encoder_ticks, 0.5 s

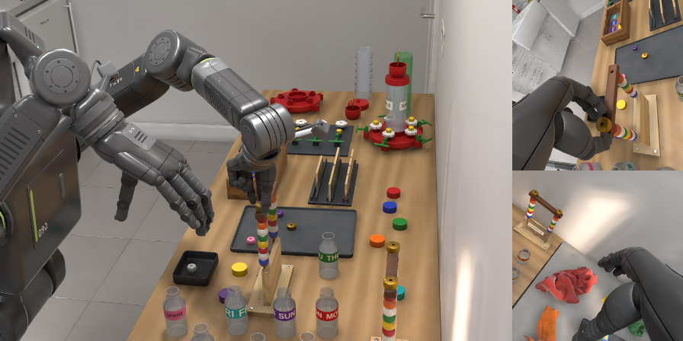R joints 134 58 -77 98 -87 103 -140, 437 -303 432, 0 0 -100, 100 0 0, 96, tips 15 -12 123, 21 106 124, 4 106 125, -13 107 122, -28 104 102. L joints 130 -5 -128 59 132 -116 166, 488 64 247, -1 0 -100, 50 -87 -1, 29, tips 15 -25 125, 24 -68 126, 6 -69 126, -10 -40 66, -21 -39 60. Torso joints 233. Base. Camera 745 -1081 914, -20 87 -46, 98 20 -5
3569,2711,1167,3167,1053,3224,459,96,15,-12,123,21,106,124,4,106,125,-13,107,122,-28,104,102,3526,1992,594,2724,3551,731,3934,29,15,-25,125,24,-68,126,6,-69,126,-10,-40,66,-21,-39,60,233,0,0,2048

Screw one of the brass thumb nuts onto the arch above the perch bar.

3569,2711,1167,3167,1053,3224,459,96,15,-12,123,21,106,124,4,106,125,-13,107,122,-28,104,102,3523,1991,594,2720,3549,730,3932,16,15,-31,125,24,-61,126,6,-63,126,-10,-40,66,-22,-39,59,233,0,0,2048
